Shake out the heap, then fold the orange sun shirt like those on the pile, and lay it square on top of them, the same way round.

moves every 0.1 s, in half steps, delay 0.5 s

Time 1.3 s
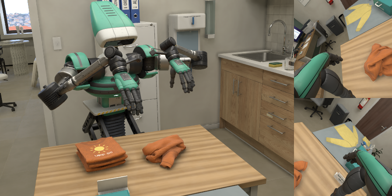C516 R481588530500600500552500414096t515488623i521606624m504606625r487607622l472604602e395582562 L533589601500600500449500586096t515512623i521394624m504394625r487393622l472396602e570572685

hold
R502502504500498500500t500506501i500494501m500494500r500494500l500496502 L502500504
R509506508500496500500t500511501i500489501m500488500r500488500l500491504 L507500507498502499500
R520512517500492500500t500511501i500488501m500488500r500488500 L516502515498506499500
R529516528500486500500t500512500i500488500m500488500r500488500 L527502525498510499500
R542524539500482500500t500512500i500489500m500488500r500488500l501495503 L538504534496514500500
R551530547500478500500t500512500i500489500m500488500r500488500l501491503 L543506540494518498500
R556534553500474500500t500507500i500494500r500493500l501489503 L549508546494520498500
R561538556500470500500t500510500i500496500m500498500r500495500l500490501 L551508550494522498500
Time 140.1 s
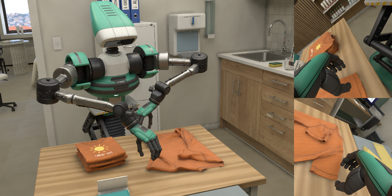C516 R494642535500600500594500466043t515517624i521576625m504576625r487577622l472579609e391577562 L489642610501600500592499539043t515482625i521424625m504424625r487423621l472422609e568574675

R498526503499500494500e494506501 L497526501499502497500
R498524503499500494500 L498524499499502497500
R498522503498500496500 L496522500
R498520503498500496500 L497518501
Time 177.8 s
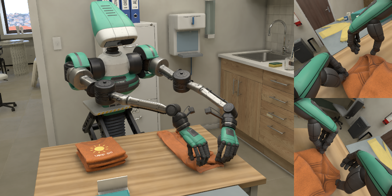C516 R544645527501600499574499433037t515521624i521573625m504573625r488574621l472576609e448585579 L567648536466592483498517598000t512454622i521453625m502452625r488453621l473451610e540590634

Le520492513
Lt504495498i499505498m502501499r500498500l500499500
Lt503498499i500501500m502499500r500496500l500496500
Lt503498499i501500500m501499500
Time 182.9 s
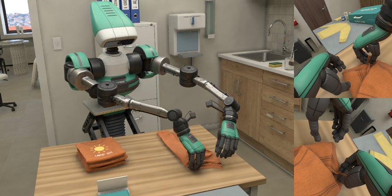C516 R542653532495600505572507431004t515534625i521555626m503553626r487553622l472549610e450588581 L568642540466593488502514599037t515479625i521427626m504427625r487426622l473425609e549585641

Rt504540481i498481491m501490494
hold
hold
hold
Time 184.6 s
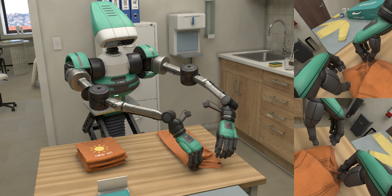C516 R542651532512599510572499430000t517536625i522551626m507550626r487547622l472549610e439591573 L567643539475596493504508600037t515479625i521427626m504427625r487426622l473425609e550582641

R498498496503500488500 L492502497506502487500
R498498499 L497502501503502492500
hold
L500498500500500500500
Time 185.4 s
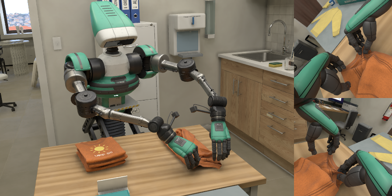C516 R541649530535592518571487431000t517536625i522551626m507550626r487547622l472549610e429596570 L564644538500600506509494599037t515479625i521427626m504427625r487426622l473425609e548576638

hold
hold
hold
hold
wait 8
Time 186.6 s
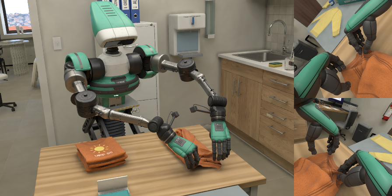C516 R541649530535592518571487431000t517536625i522551626m507550626r487547622l472549610e429596570 L564644538500600506509494599037t515479625i521427626m504427625r487426622l473425609e547576638

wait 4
L500502500
L498508499
L498514499
L498516499
L498520499498500499500
L497522498
L497522498
L498518499499500502500
R500500500 L498514499
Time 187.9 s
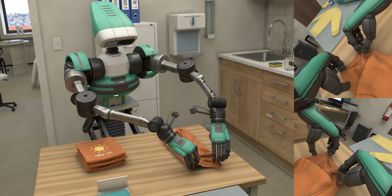C516 R541649530535592518571487431000t517536625i522551626m507550626r487547622l472549610e429596570 L564647538500600506509494599037t515479625i521427626m504427625r487426622l473425609e547578637

L498510499
Lm499498501
L499508502500500500500
hold
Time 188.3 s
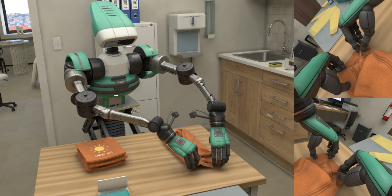C516 R541649530535592518571487431000t517536625i522551626m507550626r487547622l472549610e429596570 L564651537500600505509495600037t515479625i521427626m504428625r487426622l473425609e545581637

Lm500496501
Lt500496499i500503499m500500501r500503500l500503500
L500508504497500501500t500494500i500506500m500503501r500505500l500505500
L500508507493500500500r500505500l500505500
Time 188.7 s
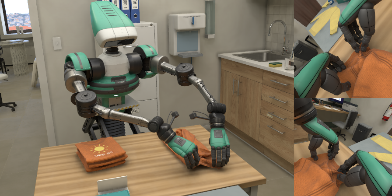C516 R541649531535592518571487431000t517536625i522551626m507550626r487547622l472549610e429596570 L563651537500600504509496600036t515480625i521428626m504429624r487426622l473425609e545582636

L501508510494500501500t500495500i500504500m500504501r500505500l500505500e518492516
Re501508503 Lt501494500i500506500m500504501r500505500l500505500e509494508
L501510506t501494500m500505500r500505500l500505500
L500510504t500494500i500505500m500506500r500505500l500505500
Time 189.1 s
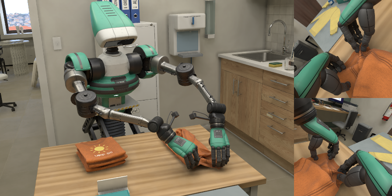C516 R541649531535592518571487431000t517536625i522551626m507550626r487547622l472549610e429596570 L563651537500600502509498600033t515478624i521430625m504430624r487429622l473427609e546582637

L500510507t500493500i500506500m500506500r500505500l500505500
L500510507t500493499i500506500m500505500r500505500l500505500
L500510507t501498500i500506500m500506500r500505500l500505500
Lt500499499i500507499m500506499r500505500l500505500
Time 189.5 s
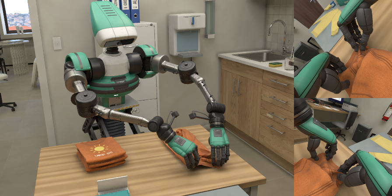C516 R541649531535592518571487431000t517536625i522551626m507550626r487547622l472549610e429597570 L564651538500600500508500600023t515474625i521437626m504434626r488435622l472434609e549580639

L501510506i500507499m500506499r500505500l500505500
Li500506499m500506499r500505500l500505500
L501508506i500505500m500505500r500506500l500505500
Li500505499m500505500r500506500l500505500
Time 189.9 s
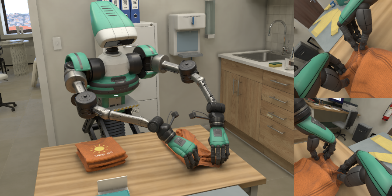C516 R541649531535592518571487431000t517536625i522551626m507550626r487547622l472549610e429597570 L564651539500600500508500600014t514470625i521443626m504440626r487441622l472440609e550579641

Lm501506500r500506500l500505500
Lt500499500m501506500
Lt500497500i500501500m500502499
Lt501484496i499507497m500504497
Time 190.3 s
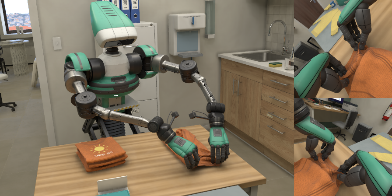C516 R541649531535592518571487431000t517536625i522552626m507550626r487547622l472549610e429597570 L563651539500600500508500600008t515471624i521449625m503445626r487447622l472446609e550579641

Lt503471490i498514494m501507496
Lt504463484i498518491m501510495
hold
Li495516492m500510495
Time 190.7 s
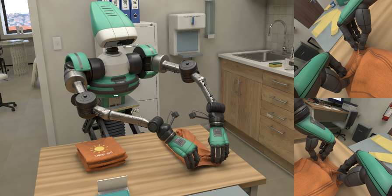C516 R541649531535592518571487431000t517536625i522552626m507550626r487547622l472549610e429597570 L563651539500600499508501600006t515472625i521451625m504449626r487453622l472451609e550579641

Lt504465484i497518491
Lt504465484m502511495
Lt504464484
hold
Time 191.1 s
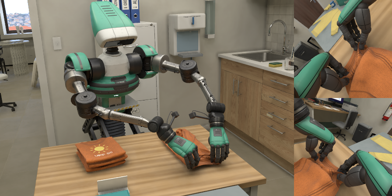C516 R541649531535592518571487431000t517536625i522552626m507550626r487547622l472549610e429597570 L564651539500600500508500600001t515467624i522453625m504450625r487453622l472451609e550579641

hold
R500498500 L501506503
R501496503 L500502504499500502500
R498492506497500501500 L500496507498502503500
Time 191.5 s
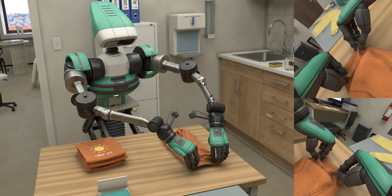C516 R541649531535592518571487431000t517536625i522552626m507550626r487547622l472549610e429597570 L564651539500600500508500600000t515467624i521452625m503451625r487453622l472451609e550579641

R496490509 L501490510497502505500
R495486511496500502500 L500482512497500505500
R494484513 L500476514497500505500
R495482516496498502500 L500472514496502507500
R494482517495498504500 L500472514496502507500
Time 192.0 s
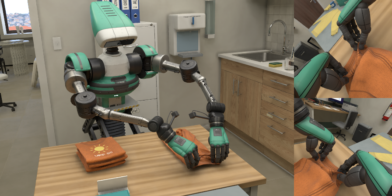C516 R541648531535592517571486431000t517536625i522552626m507550626r487547622l472549610e428596570 L564651540499600499509501600000t515467624i521452625m504451626r487453622l472451609e551578642

R494480520495500504500 L499472516497500508500
R492480519496500502500 L498472518497500508500
R492480519496500502500 L498474518496502507500
R492482519496498502500 L498476518496502507500
